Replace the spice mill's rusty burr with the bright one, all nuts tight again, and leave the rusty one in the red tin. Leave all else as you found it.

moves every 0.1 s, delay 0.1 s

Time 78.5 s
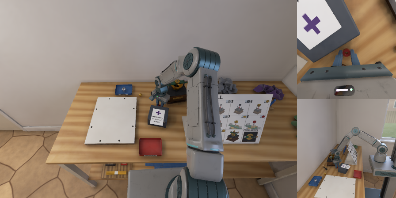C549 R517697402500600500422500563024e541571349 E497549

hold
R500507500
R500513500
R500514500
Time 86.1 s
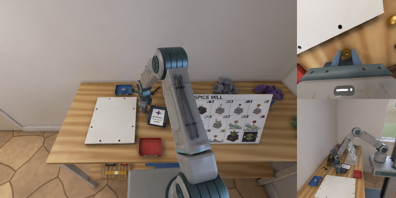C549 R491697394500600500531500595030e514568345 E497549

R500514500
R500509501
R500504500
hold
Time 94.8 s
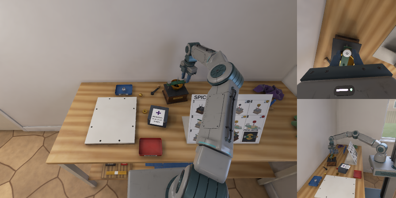C549 R560666435500600500549500413036e568587349 E497549

R500500500500524500500e500500500
R500500500500546500500
R500500500500558500500
R500500500500561500500
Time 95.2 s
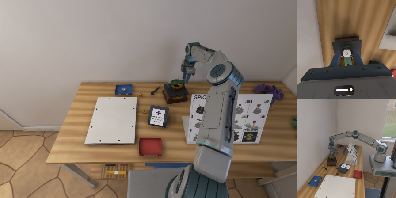C549 R560666435500600500509500400036e568586349 E497549

R500500499499561500500
R501500500499561500500
R500499500500561500500
R500500500500562500500e494496500
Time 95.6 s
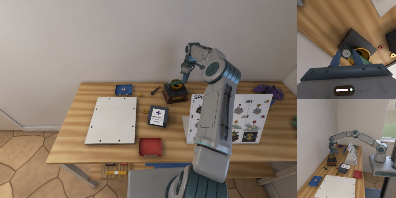C549 R560666435500600500431500427036e564584349 E497549

R500500500500561500500
R500500500500561501500
R500499500500561500500
R500499499500561500500
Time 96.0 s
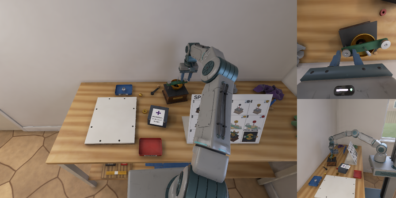C549 R560666435500600500400500505036e561582350 E497549

R500500500500561500500
R500500500500561501500
R500500500500562501500
R500500500500562501500e493498501
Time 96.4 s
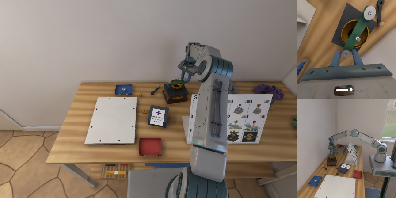C549 R560665435500600500438500578036e556580350 E497549

R500500500499561500500
R500500499499561500500
R500500500500561500500
R500500500500561500500
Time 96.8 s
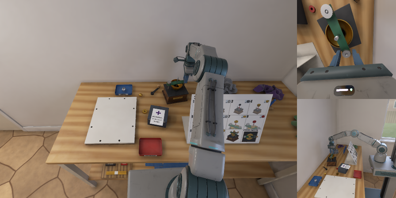C549 R560666435500600500519500598036e552579351 E497549

R501500500500561500500
R500500500500557500500
R500499500500538500500
hold
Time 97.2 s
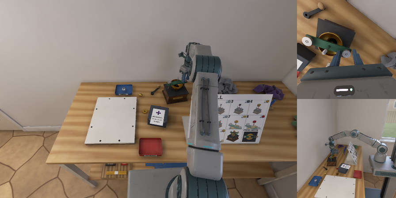C549 R560665435500600500584500554036e547579352 E497549

hold
hold
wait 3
R500501500
hold
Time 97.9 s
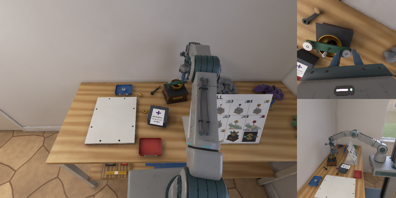C549 R560665435500600500587500549036e546579352 E497549

hold
hold
R500500499500500500463
hold
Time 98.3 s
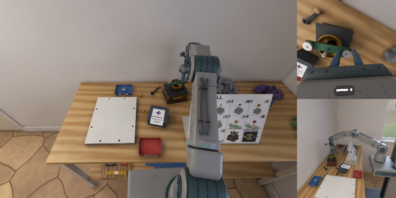C549 R560666435500600500587500549036e547579352 E497549

hold
R500500500
R500500500500496500500
R500500500500475500500
R500500500500452500500e513500497
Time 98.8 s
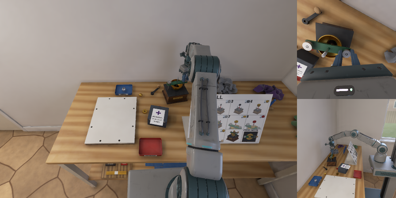C549 R560666435500600500586500551024e547579352 E497549

R500500500500439500500
R500500500500437500500
R500500500501436500500
R500500500501436500500
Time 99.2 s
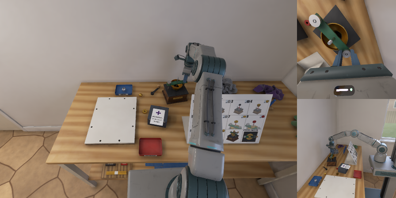C549 R560666435500600500528500596024e551579351 E497549

R500500500501436500500
R500500500500436500500
R500500501500435500500
R500500501501435500500
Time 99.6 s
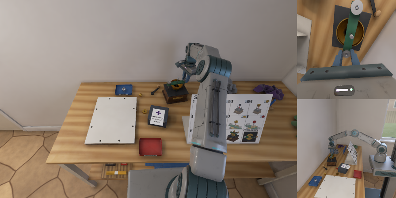C549 R560666435500600500443500582024e555580351 E497549

R500500501501436500500e514504498
R500500501500436500500
R500500501500436500500
R500500501501436500500
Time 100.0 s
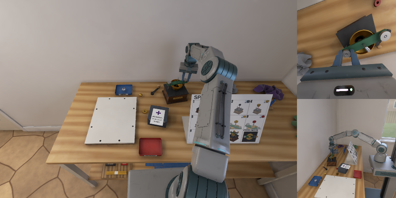C549 R560666435500600500400500506024e560582350 E497549

R499500501501436500500
R499500501501436500500
R499500501500435500500
R499500501500435500500e511509498
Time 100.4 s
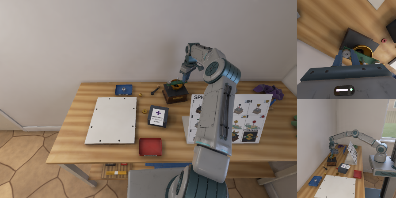C549 R560666435500600500433500426024e564583349 E497549

R499500501501436500500
R499500501501436500500
R499500500501436500500
R499500500501440500500
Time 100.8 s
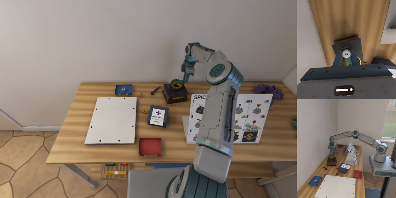C549 R560666435500600500516500401024e567586349 E497549

R499500500500460500500
R499500500500483500512
hold
hold
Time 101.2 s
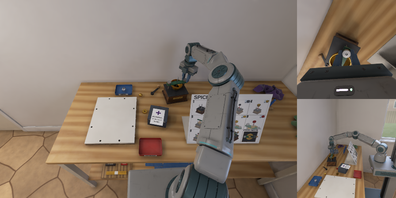C549 R560666435500600500567500426030e569588349 E497549

hold
R501500500500504500500
R500500500500524500500
R500500500500546500500
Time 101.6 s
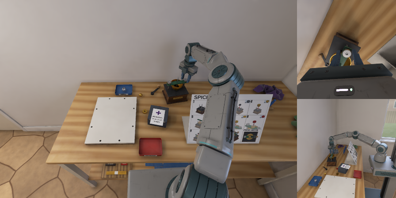C549 R560666435500600500566500425036e569588349 E497549

R500499500500559501500e496495500
R500499500500561501500
R500500500500561500500
R499500500500561500500
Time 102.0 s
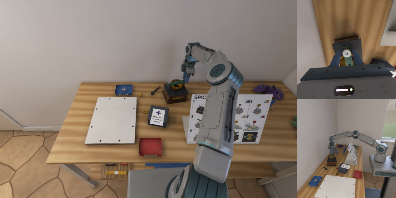C549 R560666435499600500500500400036e567586349 E497549

R500500500500561500500
R501499500500561500500
R500500499499562500500e493497501
R499500500500562501500
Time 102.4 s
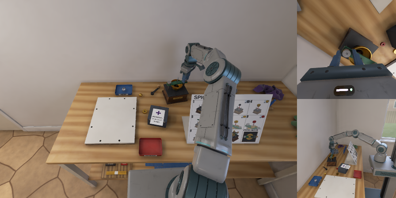C549 R560666435500600500425500434036e563583350 E497549

R500500500500561501500
R501499500500561500500
R500500500499561500500
R500500500499561501500
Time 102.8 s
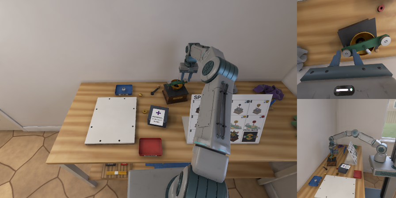C549 R560666435500600500401500514036e560581350 E497549

R500500500500561501500
R500499500500561500500
R499500499500561500500e492497501
R500500500500561500500
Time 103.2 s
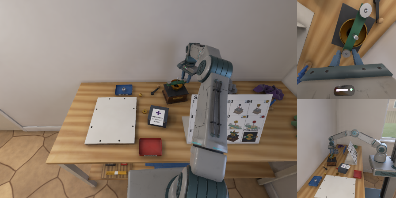C549 R560666435500600500446500584036e555580351 E497549

R501500500500561500500
R500499500499558500500
R500500500499538500500
hold
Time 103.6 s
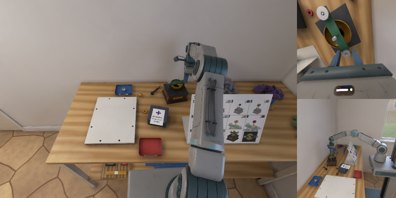C549 R560665435500600500527500596036e551579351 E497549

R501500500501502500500
hold
hold
hold
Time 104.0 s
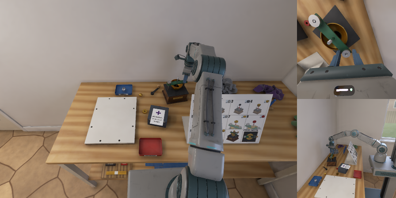C549 R560665435500600500539500592036e551579351 E497549

R500500500499524500500
R499500499499544500500
R499500500500537500500
hold
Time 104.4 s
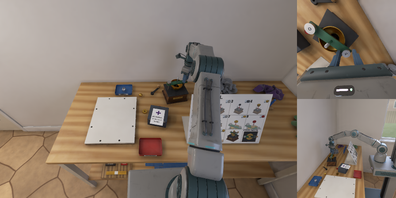C549 R560665435500600500564500576036e549579352 E497549

hold
hold
hold
R500500500500500500463
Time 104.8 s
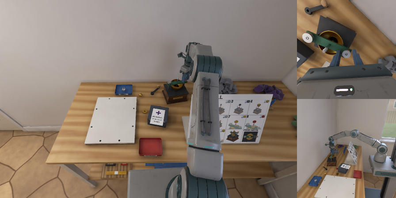C549 R560665435500600500574500567036e548579352 E497549

hold
hold
hold
R500500500500487500500
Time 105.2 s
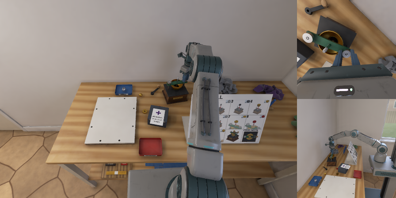C549 R560665435500600500574500567024e548579352 E497549

R500500500500463500500
R500500500500444500500e513501498
R500500500500436500500
R500500500501436500500
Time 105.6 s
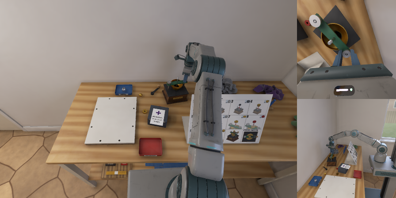C549 R560666435500600500528500596024e550579351 E497549

R500500500501436500500
R500500500501436500500
R500500500501435500500
R500500501501435500500
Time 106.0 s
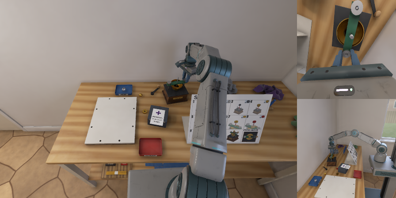C549 R560666435500600500443500582024e555580351 E497549

R500500501500436500500e513506498
R500500501500436500500
R500500501501436500500
R500500501501436500500
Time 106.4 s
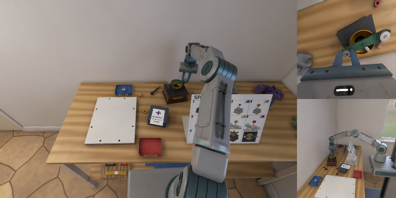C549 R560666435500600500400500506024e560581350 E497549

R499500501500436500500
R499500501500436500500
R499500501500435500500
R499500501501435500500e511506498
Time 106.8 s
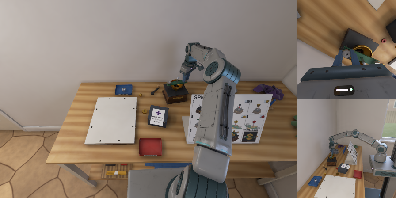C549 R560666435500600500433500426024e563583350 E497549

R499500501501436500500
R499500501501436500500
R499500501500436500500
R499500500500436500500
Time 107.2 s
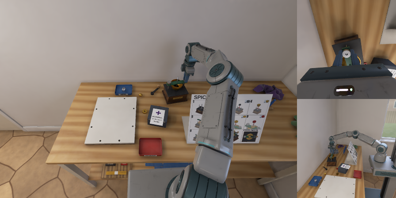C549 R560665435500600500516500401024e567586349 E497549

R499500500500436500500e509508499
R499500500500449500500
R499500500500472500500
R499500500500491501512
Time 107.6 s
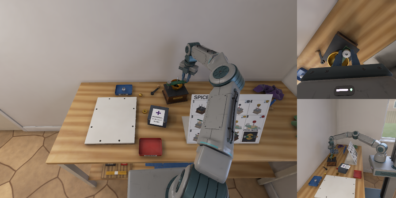C549 R560665435500600500581500441024e570588349 E497549

hold
R500500500500501500500
hold
R500500500500513500500
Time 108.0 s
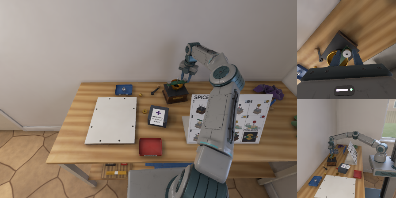C549 R560666435500600500582500443036e570589349 E497549

R500500500500536500500
R500500500500554500500
R499500499500560500500
R500500499500561500500
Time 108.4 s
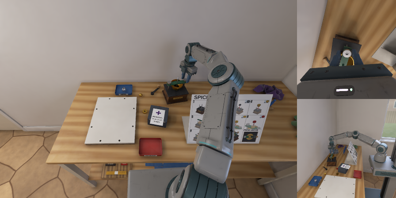C549 R560666435500600500543500410036e569587349 E497549

R501499500500561500500e495496501
R500500500500561501500
R500500500500561501500
R500500500499562500500
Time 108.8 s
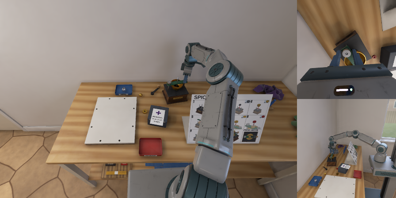C549 R560666435500600500460500408036e566585349 E497549

R500499500499562500500
R500500500500561500500
R501500499500561500500
R500500499500561500500
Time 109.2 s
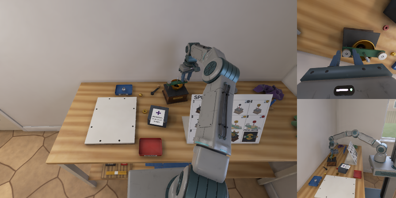C549 R560665435500600500404500471036e562582350 E497549

R500500500500561501500e493497501
R499500500500561501500
R500500500500561500500
R499499500499561500500
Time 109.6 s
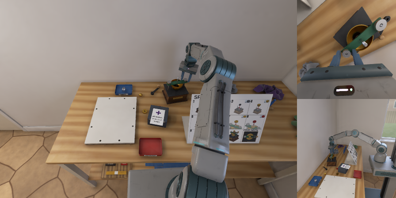C549 R560665435500600500415500553036e558580350 E497549

R500499500500561500500
R501500500500561501500e493498501
R501500500500561500500
R500500500499549500500
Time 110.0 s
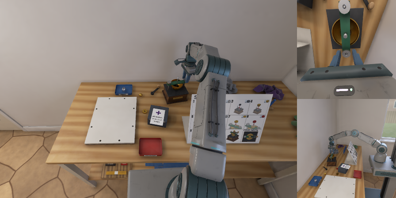C549 R560665435500600500484500599036e554579351 E497549

R499500500500526500500
hold
hold
hold
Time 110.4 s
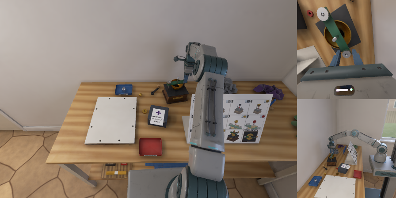C549 R560665435500600500518500598036e552579351 E497549

R500500500500523500500
R500499500500544500500
R500499500500537500500
hold
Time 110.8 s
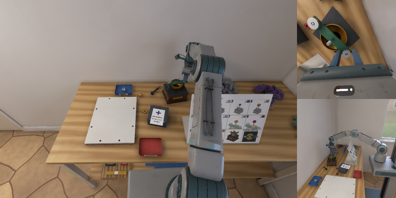C549 R560665435500600500552500585036e550578351 E497549

hold
R500500500500500500500
R500500500
hold
R500500500500500500463
R500500500
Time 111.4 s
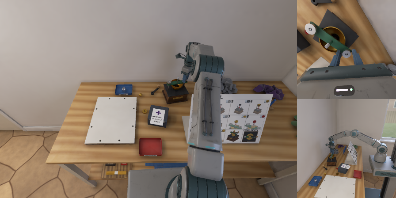C549 R560665435500600500557500582036e549578351 E497549

hold
hold
R500500500500486500500
R500500500500462500500
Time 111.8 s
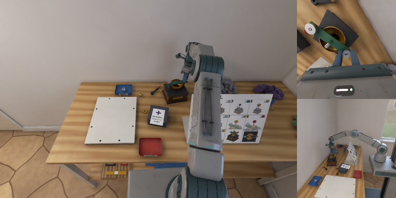C549 R560665435500600500556500583024e549578351 E497549

R500500500500444500500e513501498
R500499500500437500500
R500499500500436500500
R500499500500436500500
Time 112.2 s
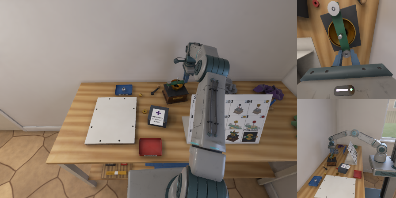C549 R560665435500600500483500599024e553579351 E497549

R500499500501436500500
R500499500501436500500
R500499501501436500500
R500499501500436500500e512506497
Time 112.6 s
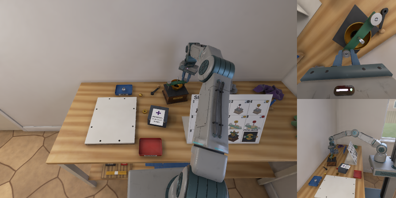C549 R560665435500600500413500549024e557580350 E497549

R500498501501435500500
R499498501501435500500
R499498501501436500500
R499498501501436500500
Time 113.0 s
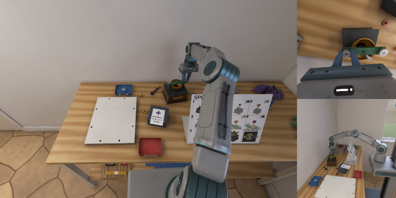C549 R560665435500600500408500462024e562582349 E497549

R499498501501436500500
R499498501501436500500e511506498
R499497501501436500500
R499497501501435500500
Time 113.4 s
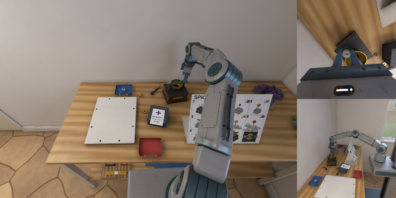C549 R560665435500600500472500404024e565584349 E497549

R499497500501435500500
R499497500501436500500
R499497500501436500500
R499498500500436500500e508508499
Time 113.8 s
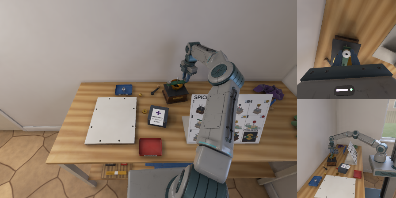C549 R560664435500600500558500418024e568586349 E497549

R499500500500449500500
R499501500500473500500
hold
hold
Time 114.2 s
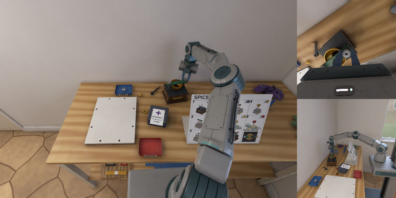C549 R560664435500600500593500463024e571588348 E497549

hold
R500491500500500501500
R498479499500503501500
R492461497500518500500
R483453494500536500500
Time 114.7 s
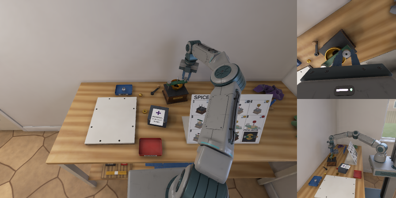C549 R560661435500600500592501462024e570587348 E497549

R464462489499547500500
R447482484499551500500e481471494
R437504482499553500500
R436517482500554500500
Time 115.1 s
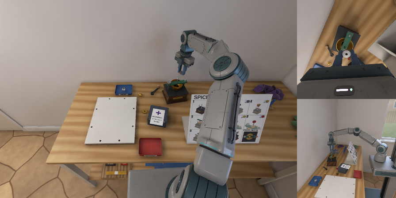C549 R547647431500600500556500417024e564574345 E497549

R438526482500554501500
R438529482500553501500
R439531482500553501500
R441532483500553500500
